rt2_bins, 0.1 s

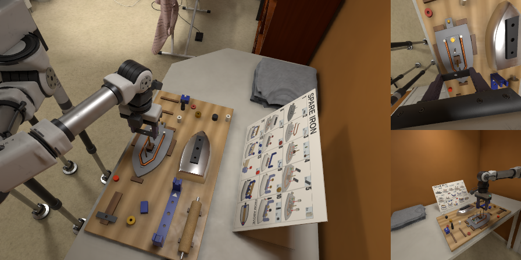R 557 17 143, 0 0 -100, 100 0 0, 61. Base. Camera 786 -374 752, -10 59 -80, 96 27 7

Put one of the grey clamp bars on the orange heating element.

0 130 137 125 128 128 128 138 128 128 128
